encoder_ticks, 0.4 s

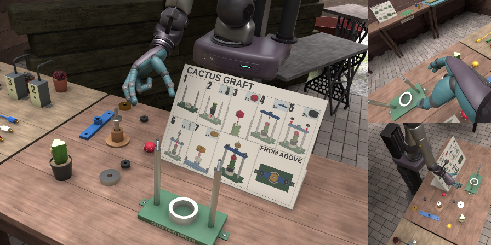R joints 22 22 -2 138 -35 -36 81, 477 -56 1080, 48 57 -67, 69 -71 -11, 82, tips 15 -2 124, 24 95 126, 6 96 125, -10 40 66, -22 39 60. Torso joints 812. Base. Camera 1140 333 1479, -78 -35 -52, -44 90 5
2293,2302,2028,3619,1646,1634,2974,82,15,-2,124,24,95,126,6,96,125,-10,40,66,-22,39,60,812,0,0,2048

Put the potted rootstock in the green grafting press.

2206,2468,1961,3572,2007,1532,2851,82,15,-1,124,24,95,126,6,96,125,-10,40,66,-22,39,60,812,0,0,2048
